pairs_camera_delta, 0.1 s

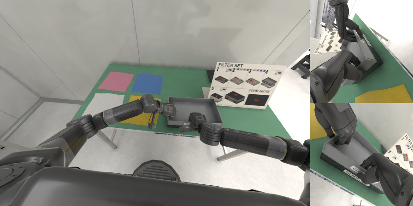R 217 125 621, 6 50 86, 6 -87 50, 0, tips 15 38 124, 21 52 125, 4 53 125, -13 53 122, -28 53 109. L 87 79 659, 8 30 95, -100 -3 9, 0, tips 14 -38 124, 17 -52 125, 4 -53 125, -13 -53 122, -29 -53 109. Base. Head 6 52. Camera 631, 0 -61 -79

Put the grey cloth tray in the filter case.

R: position x=+0 y=+1 z=+1 rotation rx=+0.2 ry=+0.5 rz=+0.1 thumb thumb_x=+1 thumb_y=+24 thumb_z=-10 index index_x=-1 index_y=-13 index_z=-5 middle middle_x=+0 middle_y=-5 middle_z=-2 ring ring_x=+0 ring_y=-2 ring_z=-1 little little_x=+2 little_y=-4 little_z=-2 | L: position x=+0 y=+1 z=+1 rotation rx=+0.3 ry=+0.0 rz=-0.5 thumb thumb_x=+3 thumb_y=-27 thumb_z=-11 index index_x=+2 index_y=+14 index_z=-6 middle middle_x=+0 middle_y=+5 middle_z=-3 ring ring_x=+1 ring_y=+5 ring_z=-3 little little_x=+3 little_y=+4 little_z=-1 | head pan=+0.2 tilt=-0.1
